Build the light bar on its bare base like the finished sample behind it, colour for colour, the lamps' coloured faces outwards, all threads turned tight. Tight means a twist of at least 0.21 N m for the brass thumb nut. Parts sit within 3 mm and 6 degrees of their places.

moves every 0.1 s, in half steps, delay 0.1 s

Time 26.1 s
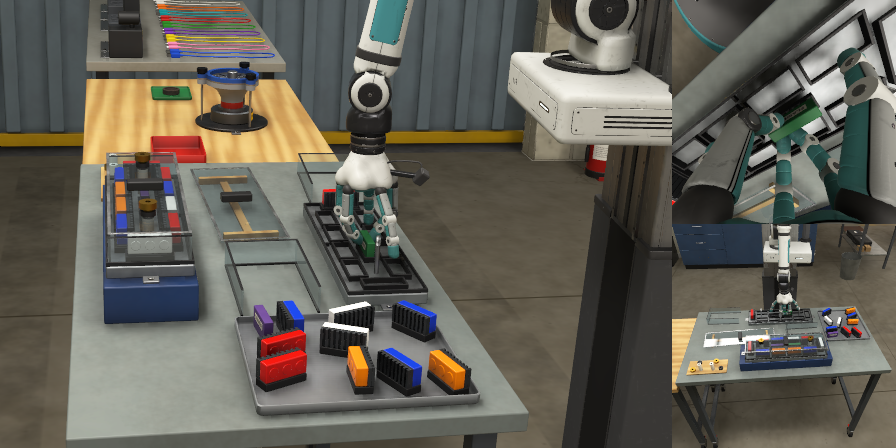C520 R520671700502600496402501481011t500486646i589471645m508511646r492511646l411471645e547510708

hold
Rt500513492m496490494r503490495
Rt500505497m499496498r501496498
R502498504t500499500m501500500r500501500
Rm501501500
Rr499500500
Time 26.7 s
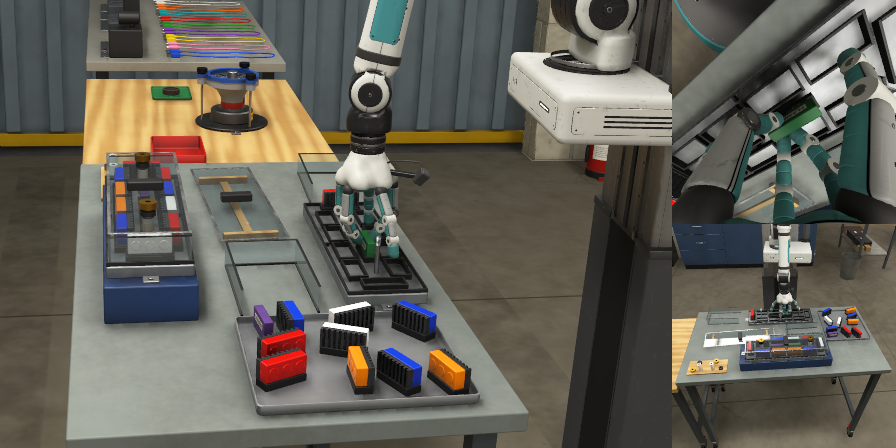C520 R520671700502600496402501481013t500485647i589471645m508511646r492511646l411471645e547510708

R503496501t500500499m501500500r499500500
R503482501t500497500i502499499m502502500r497502500l498499499
R501466497500496500500t500499500i503499499m501501500r498501500l497499499
R499450483498482501500t500496500i504499498m503503500r497503500l496499498
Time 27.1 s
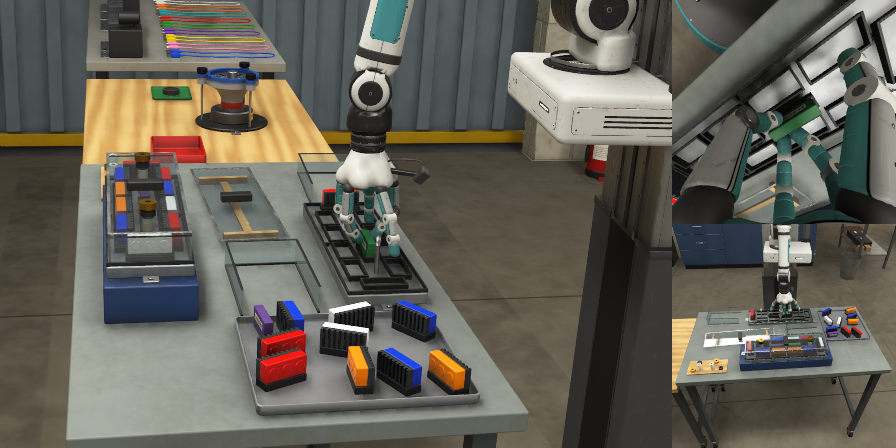C520 R520669700502600496402501481016t500483647i589471645m509513646r491513646l411471645e548509708

R497444462498468501500t500494500i511496494m504506500r496506500l488496493
R493450438501450502500t500491500i515495490m506508500r494508500l486495491
R490464420502434504500i515495490l486495490
R490476409499426503500i512496491l489496492
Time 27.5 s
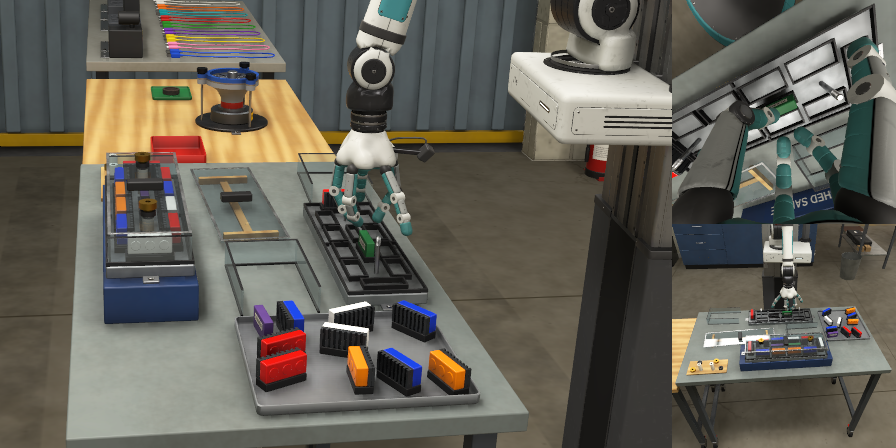C520 R519659692502600496409500459029t500476647i600468639m513518646r487518646l400468639e556502704

R489484407499424503500l492497494
R490492404499422503500i504499497
R491496402499422503500r500501500
R490498400499424503500i501500499l499500499
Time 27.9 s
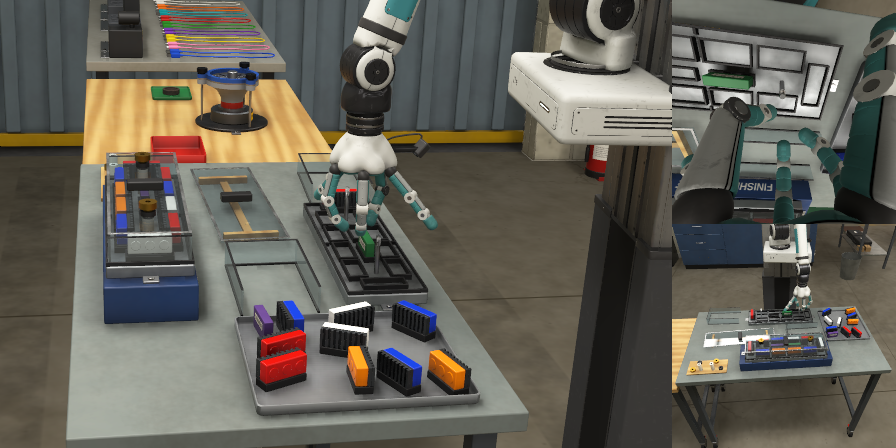C520 R517655671502600498446499416038t500473647i612464630m516522646r484522646l388464630e559503694

R488498401499424503500
R488502399501424502500l497499497
R489506398501426502500i502499498
R490512404499432503500
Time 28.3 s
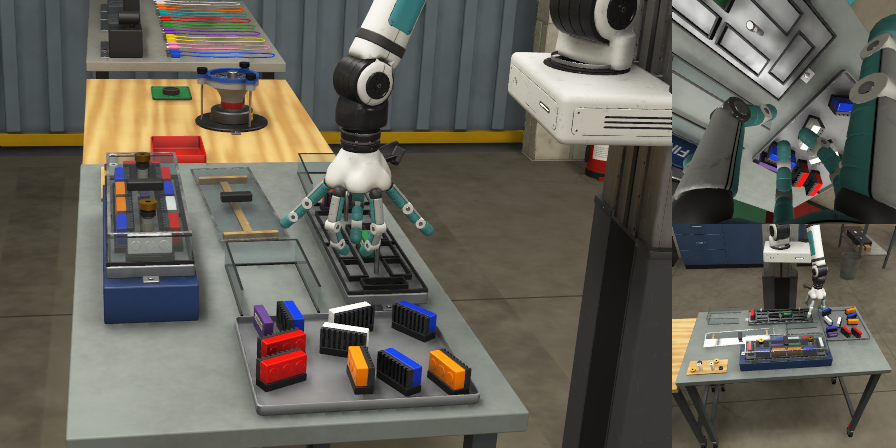C520 R514655649501600499501499400038t500473647i611464631m516522646r484522646l389464631e560508683

R491518417499440503500
R494528435501452502500
R496536454500466500500
R499536477498482501500
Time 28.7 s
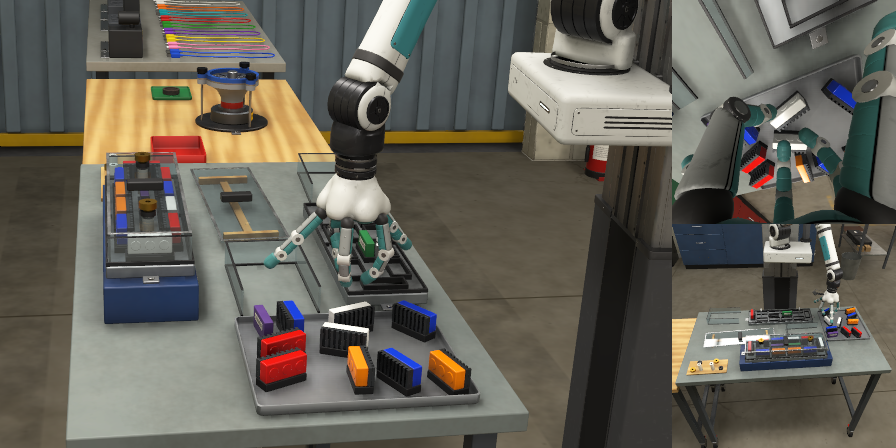C520 R512660630500600501545501411039t500473647i613463629m516522646r484522646l388464630e558516672

R500528494
hold
R501502502
hold
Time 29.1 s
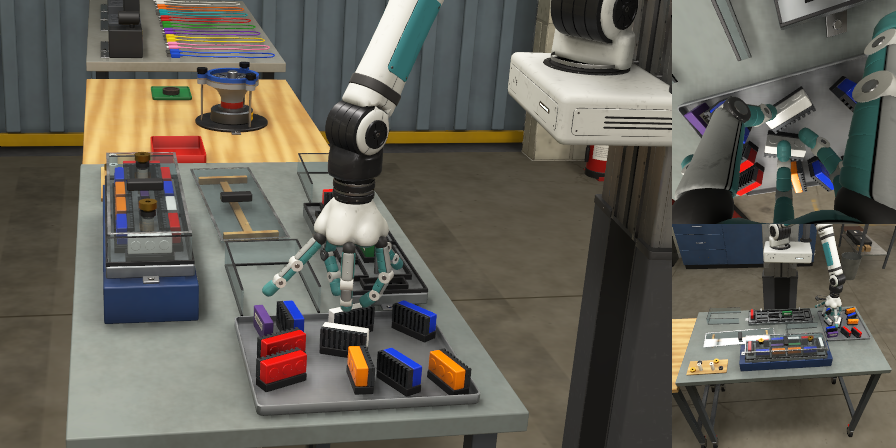C520 R512666627500600500552500415039t500473647i613463629m516522646r484522646l388464630e557522669

hold
R503512501
R503526503t500502500m499499500r501499500l499500499
R503532503t500506500m497496500r503496500
